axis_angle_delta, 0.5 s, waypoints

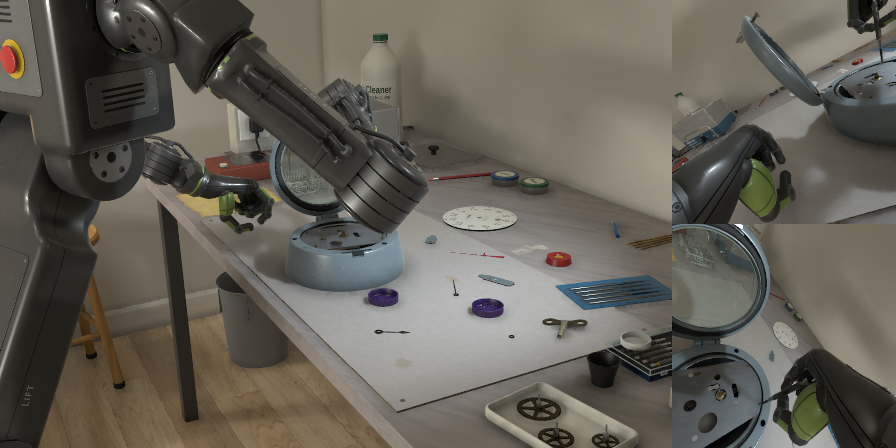R 460 -211 125, 10 -6 -99, 99 6 9, 0, tips 18 36 106, 19 53 108, 6 45 62, -10 43 56, -22 42 51. L 449 78 26, 22 -29 -93, -91 29 -31, 3, tips 17 -34 107, 18 -60 107, 6 -43 74, -10 -40 66, -21 -39 59. Base. Camera -620 -997 554, 73 60 -33, 62 -78 -4

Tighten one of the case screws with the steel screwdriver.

right position: 0.1 0.1 0.1; rotation: 0.03 0.00 1.00 47.7; thumb: 0.2 1.2 -0.6; index: 0.3 -1.2 -0.8; middle: 0.0 0.0 0.0; ring: 0.0 0.0 0.0; little: 0.0 0.0 0.0
left position: 0.0 0.1 0.0; rotation: 0.13 0.96 0.25 0.4; gripper: 0.3; thumb: 0.0 0.0 0.0; index: 0.0 0.0 0.0; middle: 0.0 0.0 0.0; ring: 0.0 0.0 -0.1; little: 0.0 0.0 0.0
base: 0.0 0.0 0.0
